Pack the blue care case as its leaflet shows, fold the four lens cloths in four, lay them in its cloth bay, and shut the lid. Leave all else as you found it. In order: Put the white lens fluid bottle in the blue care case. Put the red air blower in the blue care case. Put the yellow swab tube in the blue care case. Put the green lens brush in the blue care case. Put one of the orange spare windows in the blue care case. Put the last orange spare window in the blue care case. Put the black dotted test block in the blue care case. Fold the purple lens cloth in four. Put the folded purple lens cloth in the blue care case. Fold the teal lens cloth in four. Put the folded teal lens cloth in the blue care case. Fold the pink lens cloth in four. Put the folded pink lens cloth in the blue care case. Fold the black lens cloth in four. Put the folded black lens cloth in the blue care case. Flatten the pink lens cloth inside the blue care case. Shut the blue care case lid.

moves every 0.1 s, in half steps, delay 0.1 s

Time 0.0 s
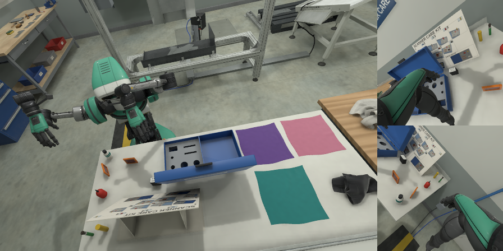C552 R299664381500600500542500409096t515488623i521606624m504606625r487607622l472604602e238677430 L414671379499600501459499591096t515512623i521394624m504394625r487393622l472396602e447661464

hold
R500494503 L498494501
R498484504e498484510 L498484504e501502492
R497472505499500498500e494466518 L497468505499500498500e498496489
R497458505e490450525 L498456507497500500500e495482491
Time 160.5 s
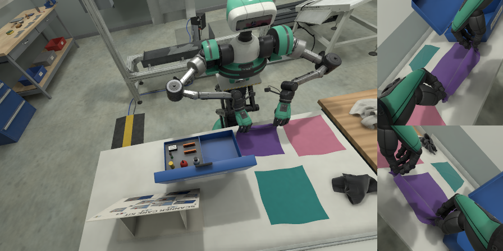C552 R554715403499600500539500408000t516541623i521553626m504552625r487548622l473549610e460654431 L599716407499600500535500593000t517457624i520444625m507452626r488453622l472451609e681672474

R503480479 L503478482
R504468468 L504466468500498500500
R504462459500498500500 L506460461
R506456455e508472491 L505452456500496500500
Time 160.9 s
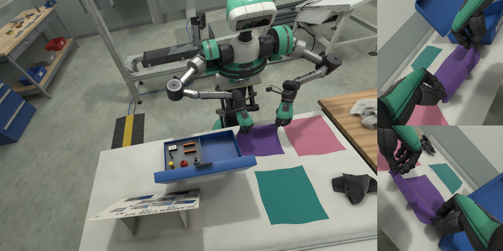C552 R555710397499600500540500408000t516541623i521553626m504552625r487548622l473549610e461651430 L599710401499600500535500594000t517457624i520444625m507452626r488453622l472451609e679671470

R506454452 L506448455
R505452451 L508448454499496498500
R505452451500498500500 L506450452
R505452451 L505450454500496500500
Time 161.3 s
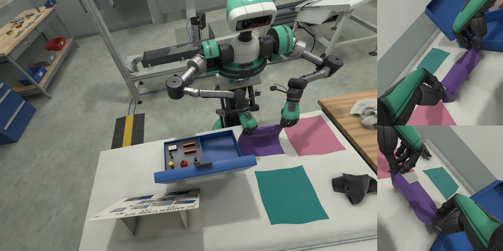C552 R556701387499600500541500409000t516541623i522553626m504552625r487548622l473549610e463646428 L601700392500600500532500595000t517457624i520444625m507452626r488453622l472451609e677669463

R508452451499498498500 L505450454
R508454451 L506450452500496500500
R505456451 L506452452e481478466
R504458449500498500500 L507452449
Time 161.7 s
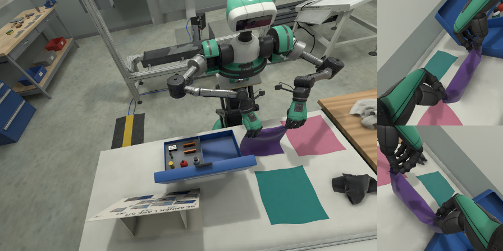C552 R558691377500600500542500409000t516541623i522553626m504552625r487548622l473549610e466643426 L602690382500600500530500595000t517457624i520444625m507452626r488453622l472451609e673666456

R505458448 L505454448499498498500
R507460447 L505458448
R506462445 L506460445
R506462445 L507462444
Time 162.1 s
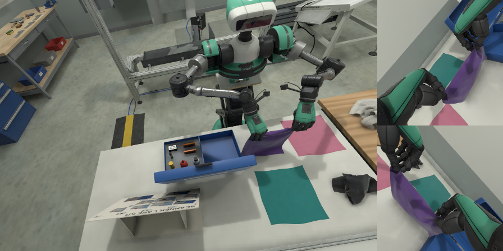C552 R559683366499600500542500409000t516541623i522553626m504552625r487548622l473549610e471640423 L603681371500600500529500596000t517457624i520444625m507452626r488453622l472451609e668662449

R506462445 L507462444
R505466448 L507466449
R505470454 L505470454
R504476462 L504474459
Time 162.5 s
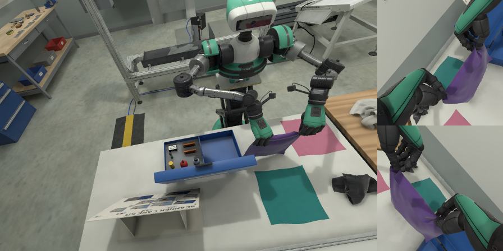C552 R561676355500600500542500409000t516541623i522553626m504552625r487548622l473549610e477638420 L605674360500600500529500596000t517457624i520444625m507452626r488453622l472451609e662658443

R504478468 L504478468
R503484476 L503484476
R503488485 L501488483
R501494492 L501492492
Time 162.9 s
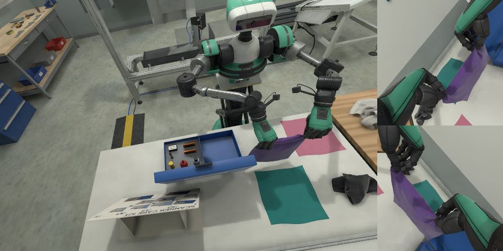C552 R562673350500600500542500409000t516541623i522553626m504552625r487548622l473549610e480637419 L605671354500600500529500596000t517457624i520444625m507452626r488453622l472451609e658656440

hold
hold
hold
hold
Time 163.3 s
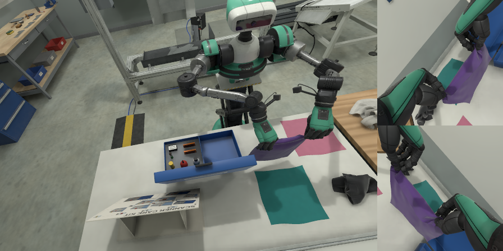C552 R562673349500600500542500409000t516541623i522553626m504552625r487548622l473549610e481637419 L605670354500600500529500596000t517457624i520444625m507452626r488453622l472451609e658655440

L500500500
hold
hold
hold
R498510501 L493510498
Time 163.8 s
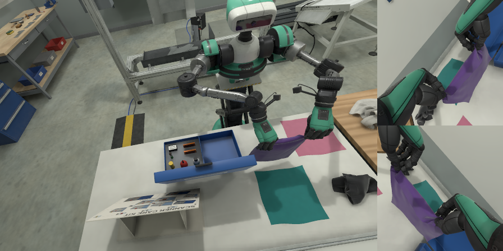C552 R562673349500600500542500409000t516541623i522553626m504552625r487548622l473549610e481637419 L605670354500600500529500596000t517457624i520444625m507452626r488453622l472451609e658656440

R499524498 L486522496
R499536498 L483532504501500502500
R499540496 L486536517
R500542497 L494538529
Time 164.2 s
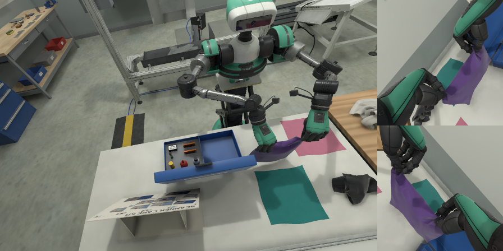C552 R561679349500600500542500409000t516541623i522553626m504552625r487548622l473549610e480639418 L602676355500600500529500596000t517457624i520444625m507452626r488453622l472451609e658659440

R500540500 L496536535e525516520
R500538506 L496534538
R496538514 L496536538
R497530521 L496536538
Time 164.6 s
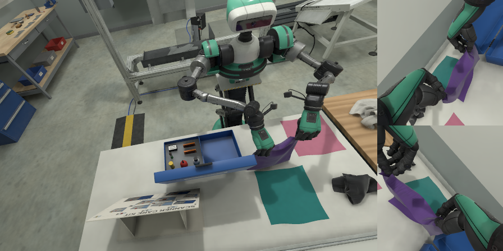C552 R561687350500600500542500409000t516541623i522553626m504552625r487548622l473549610e479643419 L602684362500600500529500596000t517457624i520444625m507452626r488453622l472451609e663662445

R496528530e481502509 L496536538
R496528532 L496534538
R495528534 L496536538
R497526534 L496534538
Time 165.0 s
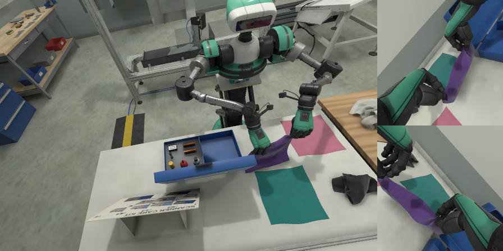C552 R560693356500600499542500409000t516541623i522553626m504552625r487548622l473549610e475644420 L601691370500600500529500596000t517457624i520444625m507452626r488453622l472451609e667666449

R496526532 L496536538
R497528534 L494536539
R495528534 L496536538
R496528532 L494536539
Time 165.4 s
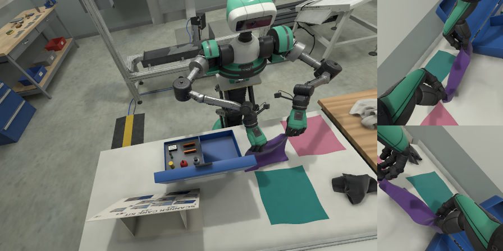C552 R560699363500600499542500409000t516541623i522553626m504552625r487548622l473549610e471646422 L600699378500600500529500596000t517457624i520444625m507452626r488453622l472451609e670669454

R496528532 L496534538
R497528534501500502500 L496534541
R496526532 L496532541
R496526532 L494532542e514504525
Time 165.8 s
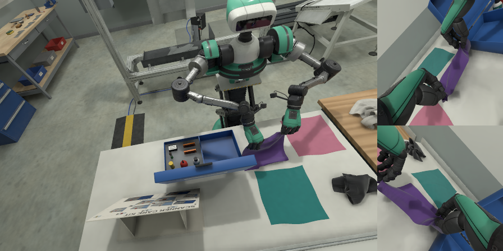C552 R559705369499600500542500409000t516541623i522553626m504552625r487548622l473549610e469648424 L599706386500600500529500596000t517457624i520444625m507452626r488453622l472451609e673672460

R495526534 L494530542
R496526535 L496530541
R497526537 L496532541
R499520538 L496532541
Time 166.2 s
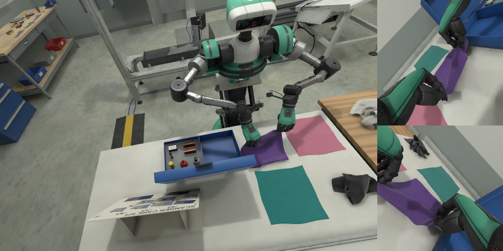C552 R558710376499600500542500409000t516541623i522553626m504552625r487548622l473549610e467650426 L597712394500600500529500596000t517457624i520444625m507452626r488453622l472451609e675673465

R499514538 L496530541
R497512537 L496528538
R496510532 L496524535
R498508525 L497520527
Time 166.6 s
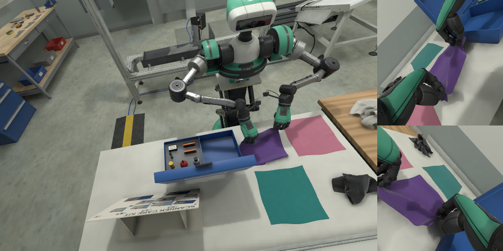C552 R557713384499600500542500409000t516541623i522553626m504552625r487548622l473549610e464652427 L597718402500600500529500596000t517457624i520444625m507452626r488453622l472451609e677675469

R499506517 L499512517
L499506508
R500500503 L500502503
hold
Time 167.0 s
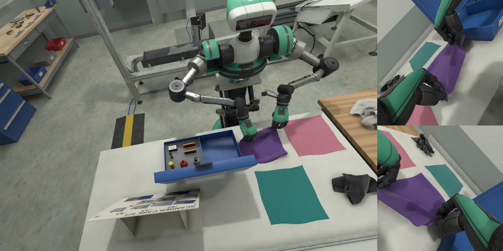C552 R557714386499600500542500409000t516541623i522553626m504552625r487548622l473549610e464652428 L596720405500600500529500596000t517457624i520444625m507452626r488453622l472451609e678675470

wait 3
R500510497 L500504500
R500520497 L499510498
R499526496 L500516497
R499526496 L500516497
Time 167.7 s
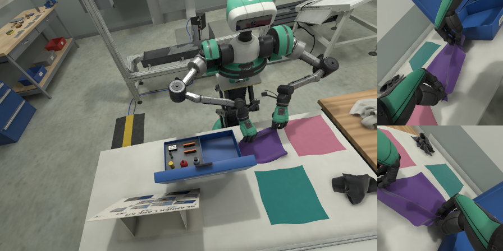C552 R557716386499600500542500409000t516541623i522553626m504552625r487548622l473549610e464653428 L596721404500600501529500596000t517457624i520444625m507452626r488453622l472451609e677676471

R500526494 L502516499
R502528496 L500516500
R502528496 L500518500
R499526496 L500516497
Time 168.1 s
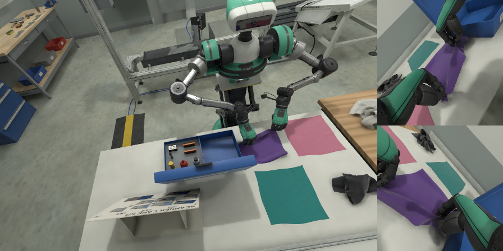C552 R557722385499600500542500409000t516541623i522553626m504552625r487548622l473549610e465656427 L596725404500600501529499596000t517457624i520444625m507452626r488453622l472451609e677677471

R499522496 L500512497
R500518497 L499510498
R502510499
L500502500
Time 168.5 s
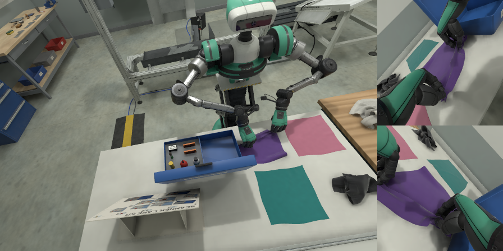C552 R557726384499600500542500409000t516541623i522553626m504552625r487548622l473549610e466658427 L596727404500600500529500596000t517457624i520444625m507452626r488453622l472451609e677678471

hold
hold
R498500504t501510496i499494497m500500499r500503500l499503500 L501500502t502472485i500514494m498509495r500497500l499497500
R497500508t500494500i500509500m499513501r499515502l497513502 L500500503t500492495i501501499m497495499r499489501l498488502
R496502511t499475502i500521501m500521502r499530501l497527502 L498500504t498518500i501485500m497477500r499479501l499476501
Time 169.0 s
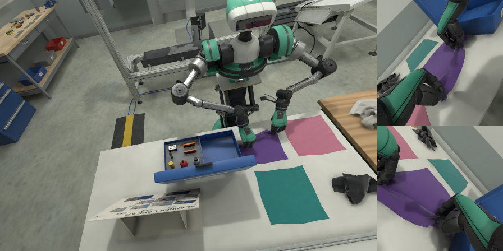C552 R557726384499600500542500409000t516541623i521554625m504553624r487550622l472551610e466658427 L596727404500600500529500596000t517457624i520444625m507452626r488451622l472449609e677678471

R498500513t499468502i499524501m500524501r499532500l501533499 L500500506t497527501i501480501m499476501r500477500l501476500
R499500511t499470500i499520500r501520498 L500500506497500500500t497529501i500481500m499478500r501485499
R499500511t500480498i500515499m500513499r501509498 Lt499514500i500491500r501491499l502492499
R499500511t500495499i500508499r501503499l501504499 L498500504i500498500r500494499l501496499
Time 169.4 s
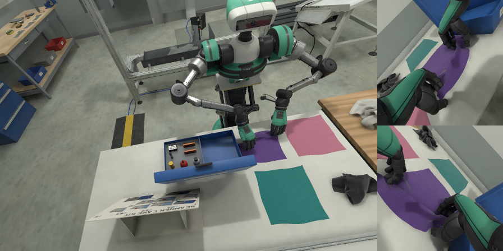C552 R557726386499600500542500409055t515509624i521579626m504578626r487583622l472585610e465658428 L596728405500600499529501596043t515482624i521424625m504426626r487428622l472424610e677678472

R498500513499500498500t500502501 L500500506
R498500513t500504501i501500500m500501500 L500500506t500499500r500498500
R498500513i500499500
R498500513 L500498503
